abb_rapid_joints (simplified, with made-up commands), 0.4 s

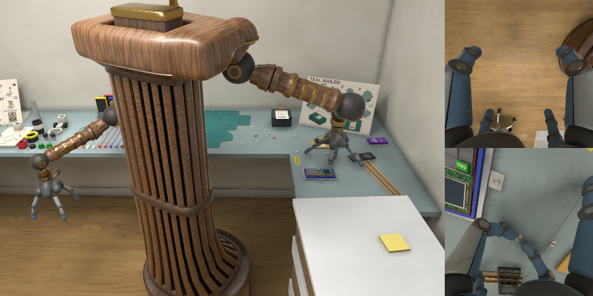R joints 72 73 -118 89 72 -63 22, 591 -505 785, 0 0 -100, 100 8 0, 20, tips 0 -19 163, 146 0 158, 0 20 163, -146 0 158. L joints 88 35 85 75 -35 -80 -1, -334 622 663, 0 0 -100, 96 -27 0, 195, tips 0 110 179, 110 0 179, 0 -110 179, -110 0 179. Torso joints 437. Base. Camera -1053 -931 1866, 70 48 -52, 54 -84 -4
T_ROB_R: MoveAbsJ [71.6,73.3,-118.0,89.2,71.7,-63.0,21.8], v10, fine, tool0;
T_ROB_R: g_MoveTo 20.0;
T_ROB_R: Set_thumb [0.0,-19.5,163.0];
T_ROB_R: Set_index [145.7,0.0,157.5];
T_ROB_R: Set_middle [-0.3,20.1,163.1];
T_ROB_R: Set_ring [-145.8,0.0,157.7];
T_ROB_L: MoveAbsJ [88.1,34.7,85.4,74.9,-35.0,-80.4,-1.4], v10, fine, tool0;
T_ROB_L: g_MoveTo 195.4;
T_ROB_L: Set_thumb [0.0,109.7,178.8];
T_ROB_L: Set_index [109.8,0.0,178.8];
T_ROB_L: Set_middle [0.0,-109.8,178.8];
T_ROB_L: Set_ring [-109.8,0.0,178.8];
Set_torso [436.9];
Set_base [0.0,0.0,0.0];

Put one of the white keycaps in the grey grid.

T_ROB_R: MoveAbsJ [71.6,73.2,-118.0,89.3,71.4,-62.9,22.0], v10, fine, tool0;
T_ROB_R: g_MoveTo 14.8;
T_ROB_R: Set_thumb [0.0,-14.5,162.9];
T_ROB_R: Set_index [145.5,0.0,158.3];
T_ROB_R: Set_middle [-0.3,15.1,163.1];
T_ROB_R: Set_ring [-145.7,0.0,157.8];
